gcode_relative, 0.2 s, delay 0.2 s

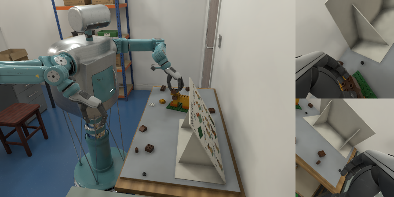R 373 -370 226, 0 0 -100, 97 26 0, 43, tips 15 18 125, 21 76 125, 4 76 125. L 523 169 151, 0 0 -100, -100 2 0, 26, tips 15 -26 124, 22 -67 125, 4 -68 125. Base. Camera 855 -857 659, -40 79 -47, 90 43 -4

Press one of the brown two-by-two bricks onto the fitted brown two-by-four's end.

T2 G91 G1 X0.2 Y2.3 Z-12.6 A0.4 B-0.4 C0.7 S11.5
